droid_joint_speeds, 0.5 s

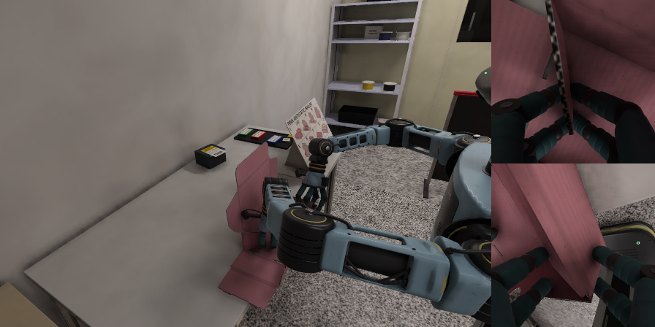R joints 80 46 -86 99 -78 70 -23, 472 -98 881, -5 44 -90, -33 -85 -40, 40, tips 18 -30 130, 19 26 129, -19 26 129, -19 -30 130. L joints 96 22 -111 81 -88 71 -3, 538 93 839, 11 5 -99, 47 -88 1, 0, tips 19 2 128, 19 -10 128, -19 -5 129, -19 4 129. Torso joints 638. Base. Camera 201 662 1501, 51 -72 -48, -83 -56 -5

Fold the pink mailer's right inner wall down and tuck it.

[0.14, -0.07, -0.13, 0.23, -0.53, 0.00, 0.88, 0.78, 0.000, 0.000, 0.000, 0.000, 0.000, 0.000, 0.000, 0.000, 0.000, 0.000, 0.000, 0.000, 0.00, 0.00, 0.00, 0.00, 0.00, 0.00, 0.00, 1.00, 0.000, 0.000, 0.000, 0.000, 0.000, 0.000, 0.000, 0.000, 0.000, 0.000, 0.000, 0.000, 0.000, 0.000, 0.000, 0.000]
